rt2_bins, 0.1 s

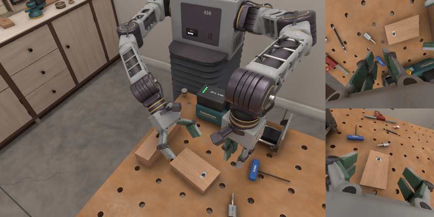R 714 262 114, 19 74 -64, 97 -23 3, 110. L 718 426 200, -3 2 -100, -20 -98 -1, 26. Camera 1087 494 741, -55 -45 -71, -55 83 -9

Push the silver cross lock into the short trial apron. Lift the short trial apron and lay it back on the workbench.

0 127 126 131 128 128 128 5 128 128 128 128 128 128 197
